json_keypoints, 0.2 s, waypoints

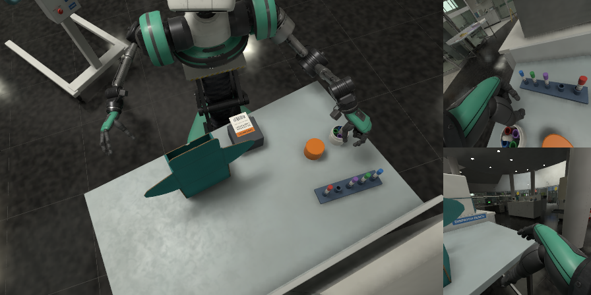R 327 -457 101, 75 26 -61, 57 -73 39, 96, tips 15 -12 123, 21 106 124, 4 106 125, -13 107 122, -28 104 102. L 580 388 136, 17 -15 -97, -68 -73 -1, 10, tips 15 -29 124, 16 -65 126, 7 -44 74, -10 -40 66, -21 -39 60. Base. Camera 952 -94 1099, -45 2 -89, 23 97 -9
{"right": {"points": [237.1, -487.8, 173.8, 294.1, -414.6, 78.0, 359.9, -498.8, 123.2], "thumb": [14.9, -12.0, 123.1], "index": [21.1, 105.6, 124.2], "middle": [3.9, 106.3, 125.3], "ring": [-12.6, 106.7, 121.6], "little": [-28.1, 104.3, 102.2]}, "left": {"points": [559.0, 405.6, 253.2, 569.5, 377.1, 136.1, 590.2, 399.2, 136.5], "thumb": [15.0, -29.2, 124.1], "index": [15.5, -65.2, 125.6], "middle": [6.5, -43.9, 73.8], "ring": [-9.9, -40.1, 66.1], "little": [-21.2, -38.9, 59.8]}, "base": [0.0, 0.0, 0.000]}

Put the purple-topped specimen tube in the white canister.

{"right": {"points": [236.5, -487.9, 174.3, 293.6, -414.7, 78.6, 359.3, -498.9, 123.8]}, "left": {"points": [612.2, 391.1, 259.8, 623.9, 362.8, 142.7, 644.3, 385.6, 143.3], "thumb": [15.1, -29.8, 124.2], "index": [16.4, -64.4, 125.6], "middle": [6.5, -44.3, 73.6], "ring": [-10.0, -40.8, 65.4], "little": [-20.8, -38.6, 59.8]}, "base": [-0.1, 0.0, 0.000]}
